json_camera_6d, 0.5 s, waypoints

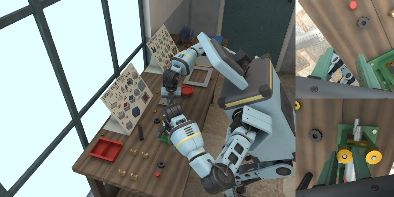R 143 40 1427, 7 78 63, 99 -1 -10, 26. L 121 223 1125, 8 78 62, -39 -55 74, 42. Base. Camera 1083, -7 -78 -62
{"right": {"position": [0.143, 0.040, 1.427], "rotation": [0.077, -0.629, 0.773, 0.995, -0.006, -0.104], "gripper": 0.026}, "left": {"position": [0.121, 0.223, 1.125], "rotation": [-0.917, 0.299, -0.264, -0.391, -0.545, 0.742], "gripper": 0.042}, "base": [0.000, 0.000, 0.000]}

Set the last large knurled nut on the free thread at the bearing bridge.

{"right": {"position": [0.143, 0.040, 1.427], "rotation": [0.382, -0.600, 0.703, 0.921, 0.188, -0.340], "gripper": 0.016}, "left": {"position": [0.121, 0.223, 1.125], "rotation": [-0.917, 0.299, -0.264, -0.391, -0.545, 0.741], "gripper": 0.042}, "base": [0.000, 0.000, 0.000]}
